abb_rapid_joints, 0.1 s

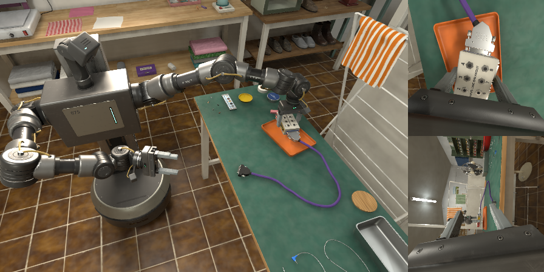R joints 105 -7 -114 102 19 -44 -4, 479 287 130, 43 90 -1, 26 -14 -96, 62. L joints -35 128 -35 43 -27 72 -96, 365 847 78, 8 1 -100, -19 -98 -3, 77. Torso joints 483. Camera 1002 245 859, -64 19 -74, 29 96 0
T_ROB_R: MoveAbsJ [104.6,-7.4,-114.2,102.4,19.1,-43.7,-4.2], vmax, fine, tool0;
T_ROB_R: g_MoveTo 61.9;
T_ROB_L: MoveAbsJ [-35.4,127.5,-34.6,43.4,-27.0,72.1,-96.4], vmax, fine, tool0;
T_ROB_L: g_MoveTo 76.8;
Set_torso [483.3];

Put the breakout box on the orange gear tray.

T_ROB_R: MoveAbsJ [104.6,-7.3,-114.3,102.6,19.2,-43.7,-4.3], vmax, fine, tool0;
T_ROB_L: MoveAbsJ [-35.0,126.9,-33.8,45.3,-27.0,69.6,-96.2], vmax, fine, tool0;
T_ROB_L: g_MoveTo 67.3;
